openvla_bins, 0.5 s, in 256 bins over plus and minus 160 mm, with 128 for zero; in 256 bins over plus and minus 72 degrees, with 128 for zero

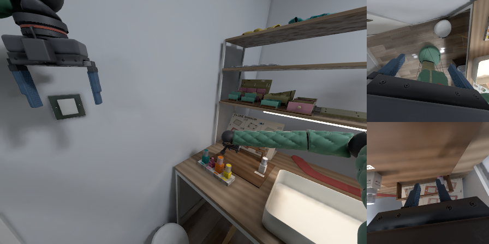R 369 206 899, 44 53 72, -74 -24 63, 39. L -268 -51 285, 0 94 35, 96 -9 26, 110. Base. Camera 617, 0 -94 -35

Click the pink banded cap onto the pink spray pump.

172 124 195 170 95 92 90 128 128 128 128 128 128 255 128 128 128
